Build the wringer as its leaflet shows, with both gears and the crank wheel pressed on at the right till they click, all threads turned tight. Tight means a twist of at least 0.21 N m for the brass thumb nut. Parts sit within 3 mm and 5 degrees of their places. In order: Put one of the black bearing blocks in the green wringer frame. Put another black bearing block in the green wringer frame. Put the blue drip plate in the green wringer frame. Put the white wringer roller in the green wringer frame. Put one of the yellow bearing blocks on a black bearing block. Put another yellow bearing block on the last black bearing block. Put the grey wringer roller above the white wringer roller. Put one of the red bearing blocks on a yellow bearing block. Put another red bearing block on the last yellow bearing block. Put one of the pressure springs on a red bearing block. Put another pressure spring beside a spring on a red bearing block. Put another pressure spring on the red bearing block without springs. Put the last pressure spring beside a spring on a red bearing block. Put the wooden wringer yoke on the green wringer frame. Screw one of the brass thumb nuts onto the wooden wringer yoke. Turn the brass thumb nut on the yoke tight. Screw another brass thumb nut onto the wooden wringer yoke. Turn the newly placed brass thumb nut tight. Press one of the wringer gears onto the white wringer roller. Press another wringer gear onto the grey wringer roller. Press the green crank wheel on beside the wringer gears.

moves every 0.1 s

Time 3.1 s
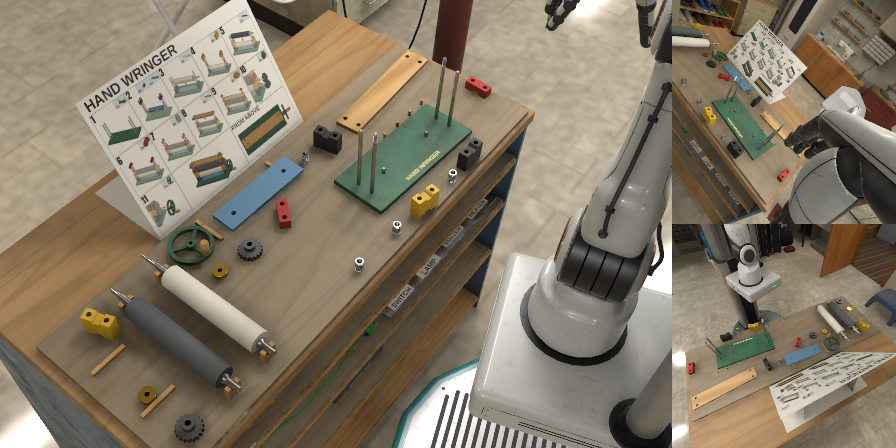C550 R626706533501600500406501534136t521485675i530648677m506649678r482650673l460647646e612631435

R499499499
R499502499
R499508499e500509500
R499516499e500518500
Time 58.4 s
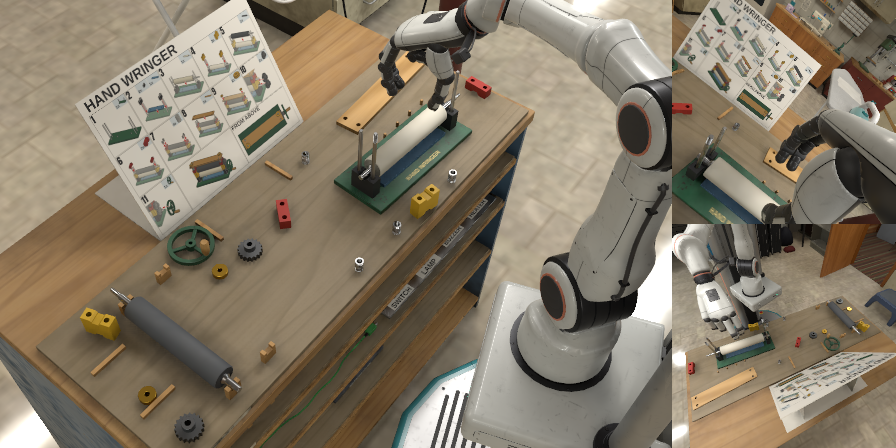C550 R547738529500600501418500557063t521525676i534609678m509609678r486558588l469556582e605650417

R502502487499483500500r500500503
R502507486499482500500r500500503
R502509487499482500500r500500503l501499501
R502511486499482500500r500500503l501499501
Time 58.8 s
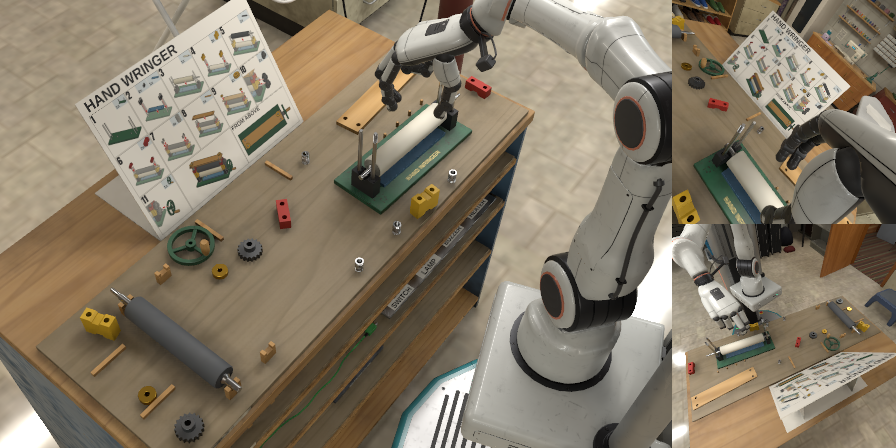C550 R548741523500600501405500533066t521523676i534610678m509610678r486558592l469556584e604650419

R502511486499482500500
R502511486499483500500
R502511486499483500500
R502511486499482500500
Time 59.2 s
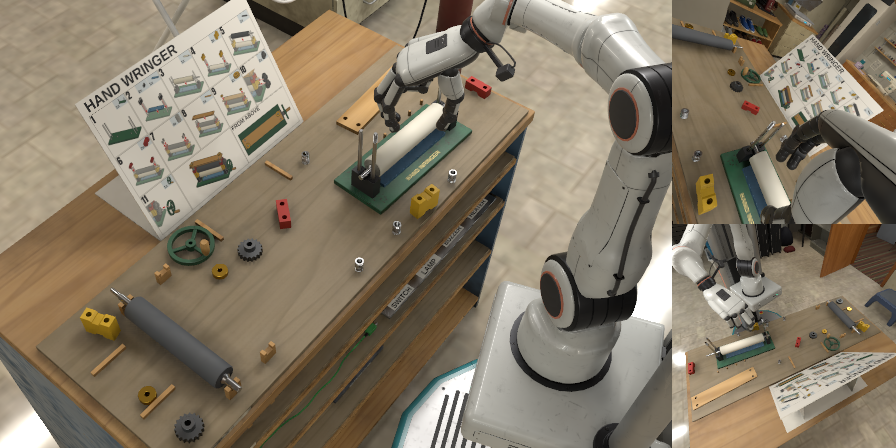C550 R549745517500600501400500510066t521523676i534610678m509610678r486558593l470555585e603651422

R502511486499482500500
R502511486499483500500
R502511486499483499500
R502511486499482499500
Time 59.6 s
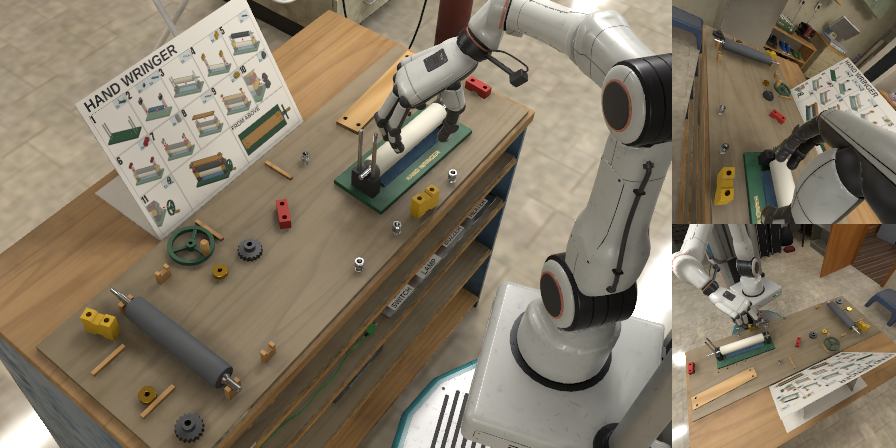C550 R549750510500600501402500479066t521523676i534610678m509610678r486558593l470555585e602651426

R501511486499482500500
R502511486499483500500
R502513484498482499500
R501512485499482498500
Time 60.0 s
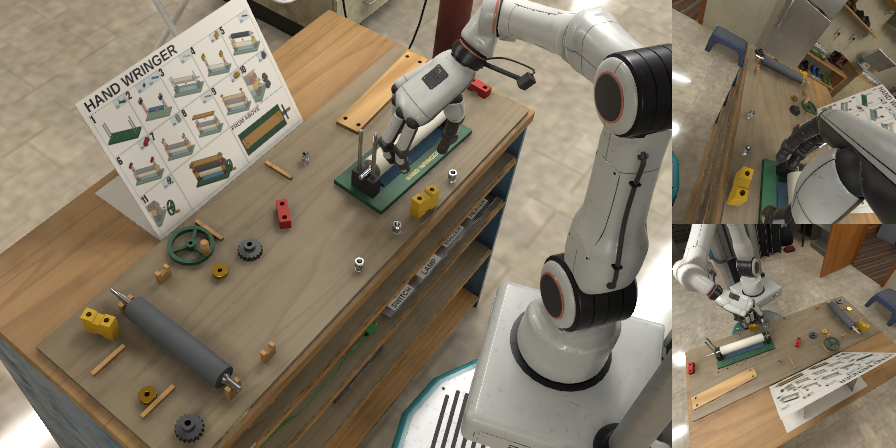C550 R550755505499600501410500457066t521523676i534610678m509610678r486558593l470555585e601651431

R501511486499482499500
R501510487499484499500
R502509489499486499500
R501505493499492500500
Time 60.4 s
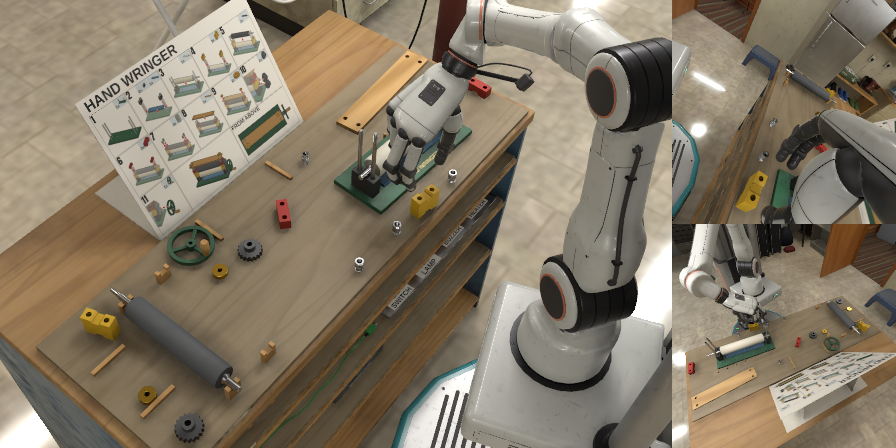C550 R551759499500600501424501435066t521523676i534610678m509610678r486558593l470555585e599652434

hold
hold
hold
hold
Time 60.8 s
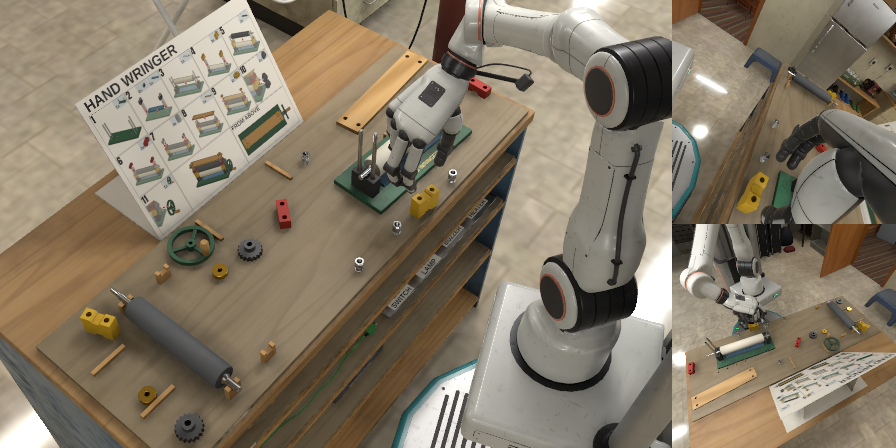C550 R551759499500600500424500435066t521523676i534610678m509610678r486558593l470555585e599652435

R502509497
R504518495
R505522495501500500500
R504521496
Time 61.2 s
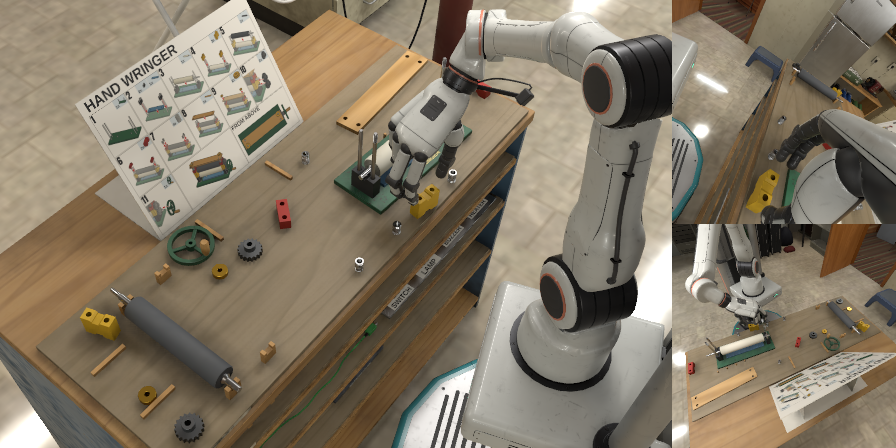C550 R552766498500600500424500435066t521523676i534610678m509610678r486558593l470555585e599652436

R503518497
R502514498t500503500i500497500m500497500
R501511499t500505500i500495500m500495500
R500509499i500495500
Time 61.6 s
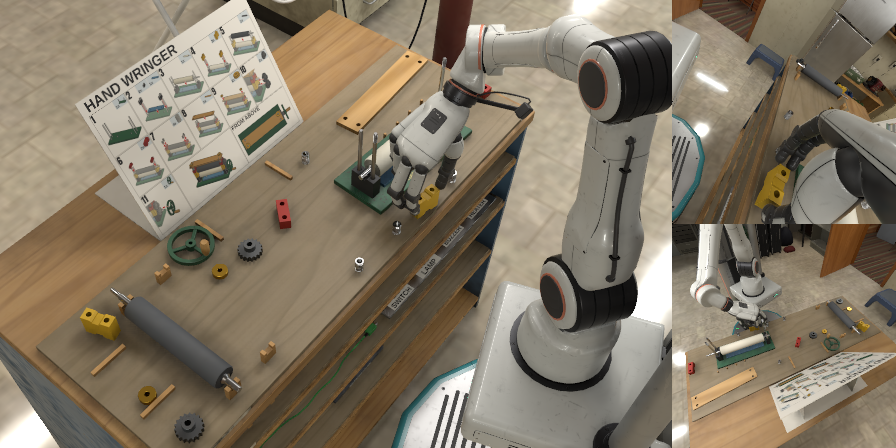C550 R553774497500600500424500435059t521526676i534607678m509607678r486558593l470555585e598653439

R500506499t500504500i500495500m500495500
Rt500504500i500495500m500495500
Ri500495500m500495500
Rt500499500i500499500m500499500
Rt501510499i499496499m500496499r500500498l501500498
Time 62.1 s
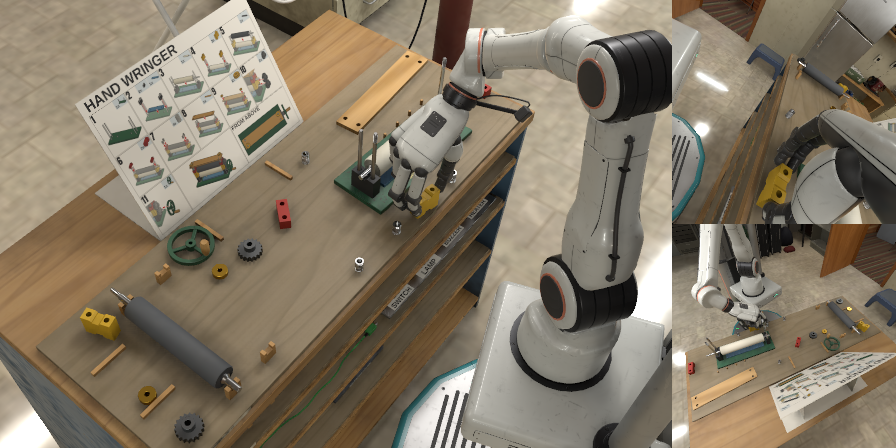C550 R553775497500600501424500435053t521528677i534602678m509602678r486558593l470555585e598653440

Rt502521496i499491498m500492497r500500496l501501496
R500498500t502529493i499487497m499488496r500500496
R500493500r500500496l501501496
R501487501t502527494i498485497m499486496r500500496l501501497
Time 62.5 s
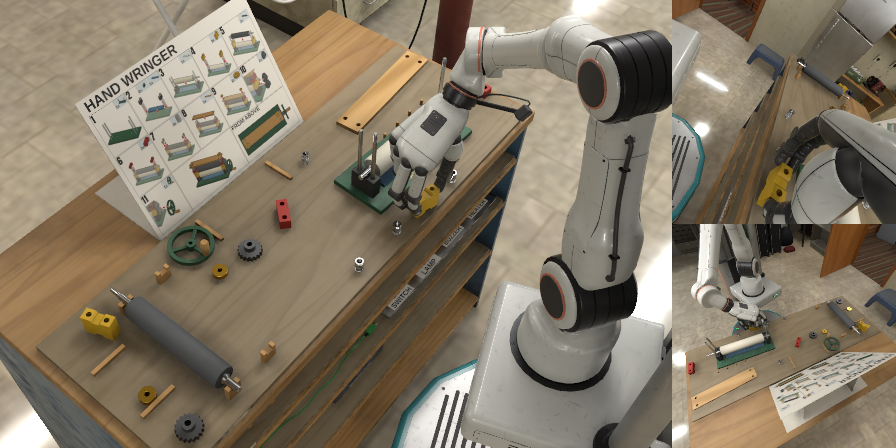C550 R553774497500600501424500435050t522531676i534602678m509602678r486558589l470556581e598653439

R502481506500504500500m500486496r500501496l501501497
R503476512500509499500r500501496l500501497
R504477518500514499500
R505480522500517500500r500501496l500501497
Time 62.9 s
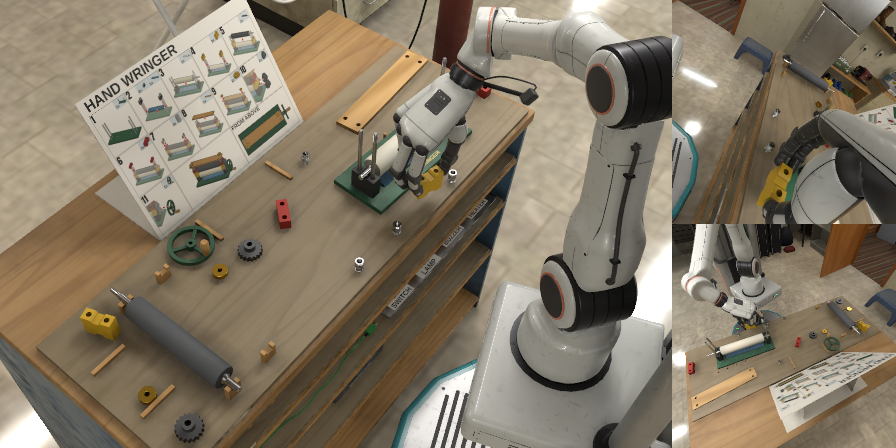C550 R554764502501600501416501445050t521530676i534602678m509602678r486558584l470558576e600652435

R506481523500517500500
R506481523500517500500r500501497l500501497
R506481524501517500500r499501497
R505481523501517500500
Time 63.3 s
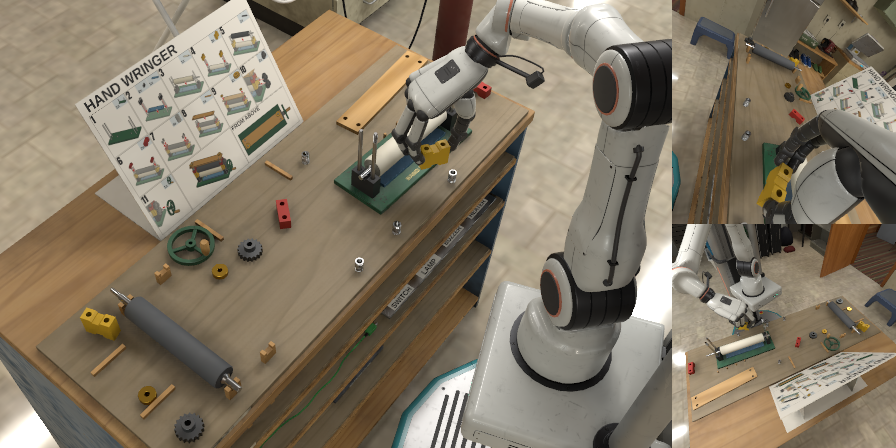C550 R557756513501600500405501470050t521530676i534602678m509602678r486559581l469559573e601652434

R505481523501517500500t501527493r499502498
R506480523501517500500
R506480524501518500500
R505481524501518500500
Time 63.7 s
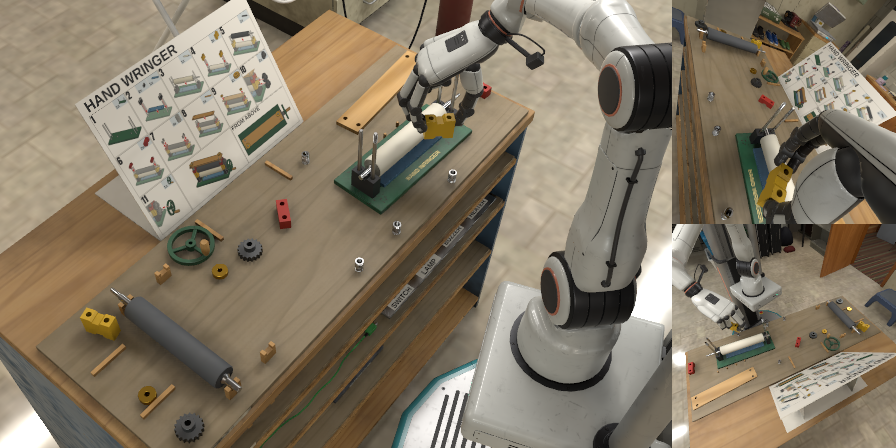C550 R560748523501600499400501496050t521530676i534601678m509602678r485561579l469559573e602651432

R505481523502517500500
R506481523502517500500
R506480524501517500500
R505481523501517500500
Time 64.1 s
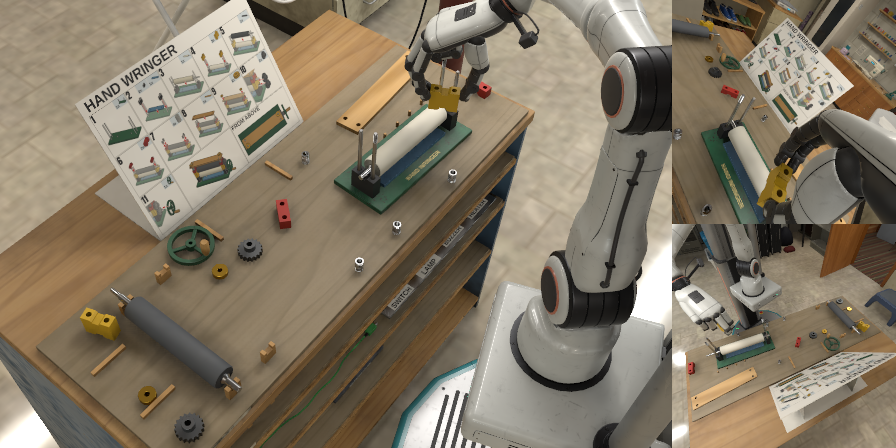C550 R562740533500600500402500520050t521530676i534601678m509602678r485561579l469559573e603651432

R505481523502517499500
R505481523502517499500
R505480523501517500500
R505481524501518500500
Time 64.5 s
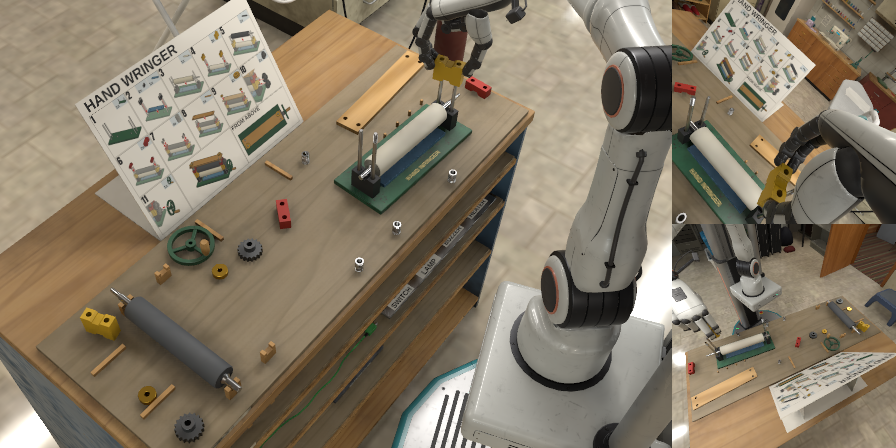C550 R565731544501600499412501548050t521530676i534601678m509602678r485561579l469559573e603651432

R505483524502518500500
R505487522502516499500
R504498514501511499500
R501510507501506500500
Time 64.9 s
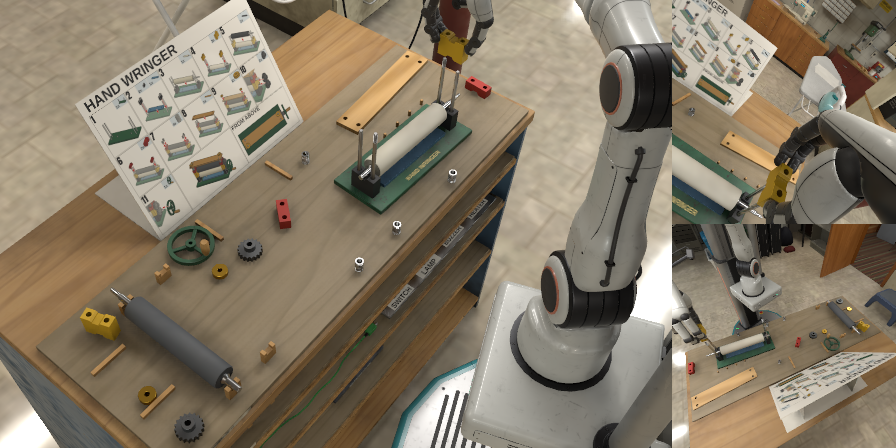C550 R567726554501600499426501567050t521530676i534601678m509602678r485561579l469559573e603652433

R500510502
hold
hold
hold
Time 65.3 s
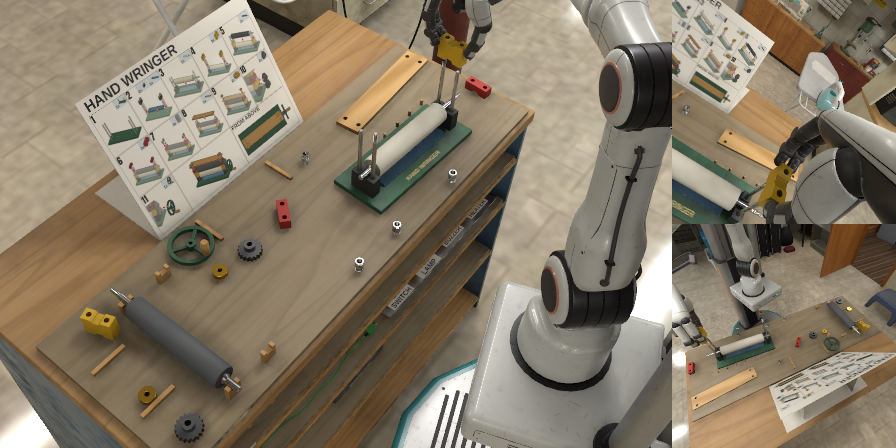C550 R567729554500600500427500568050t521530676i534601678m509602678r485561579l469559573e603652433

R500503498501499499500
R500508498
R500509498501499500500
R500509499
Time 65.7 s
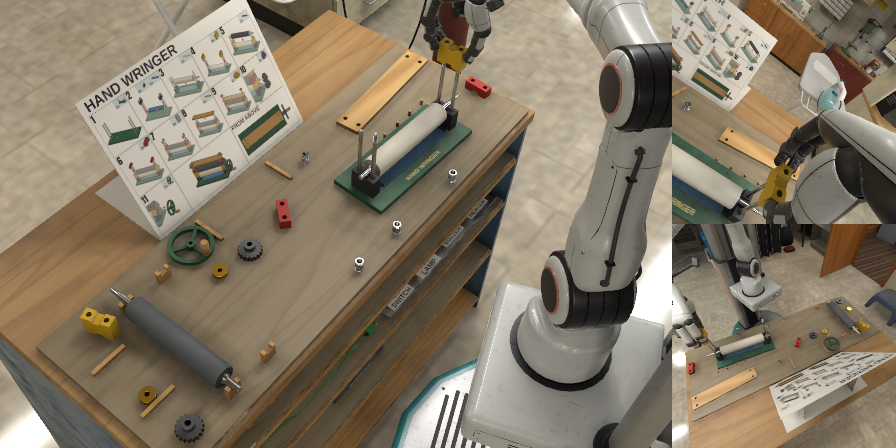C550 R567732554501600501426500567050t521530676i534601678m509602678r485561579l469559573e603652433

R500509499
R500508499
R500504499
R500501499
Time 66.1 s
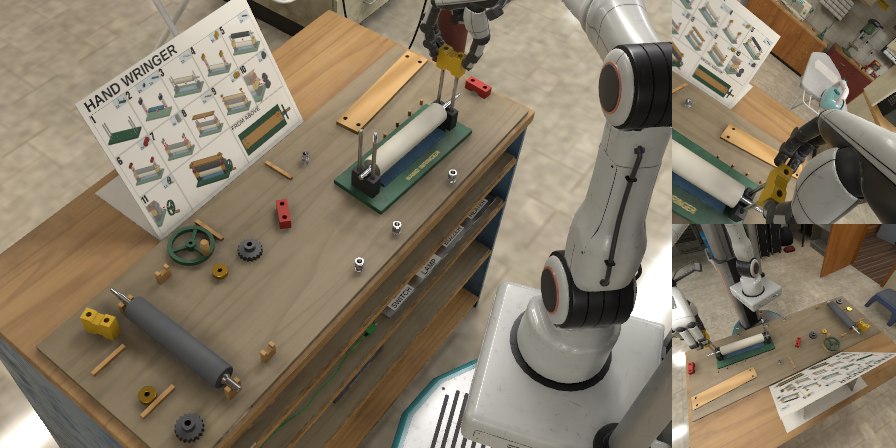C550 R567735554501600501426500567050t521530676i534601678m509602678r485561579l469559573e603652433

hold
hold
R500511499
R500525499
R500536500499500501500
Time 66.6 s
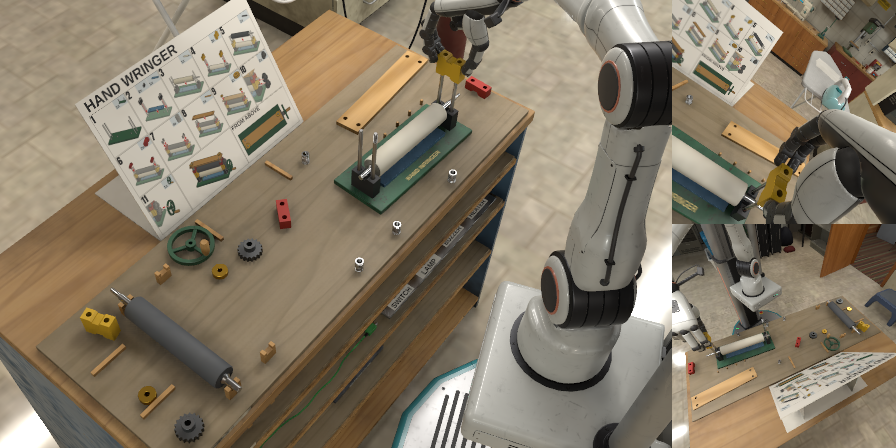C550 R567741554501600501426500567050t521530676i534601678m509602678r485561579l469559573e603652435

R500540499
R500537499
R500530499t502521496i499489498m500490497
R500520498t501507499i500496499m500496499
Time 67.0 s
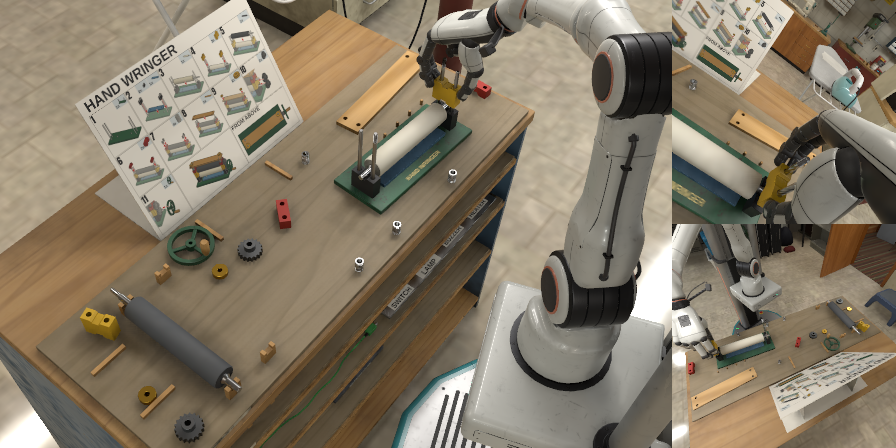C550 R567755554500600500426500567050t521530676i534601678m509602678r485561579l469559573e602653440

R500511498t500499500i500501500m500501500
R500505499t500499500
Rt500498500i500502500m500502500
Rt500498500i500502500m500502500
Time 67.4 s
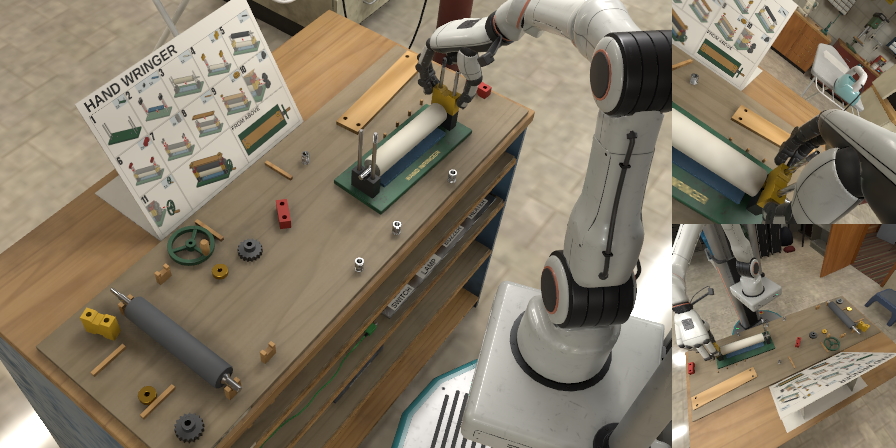C550 R567760554500600500426500567054t521528677i534603678m509604678r485561579l469559573e602653441

Rt500495500i500506500m500506500r500499502l500499502
R500499499r501496504l500500504
Rt501497500r500497509l500499505
R500497499r500499506l502496505
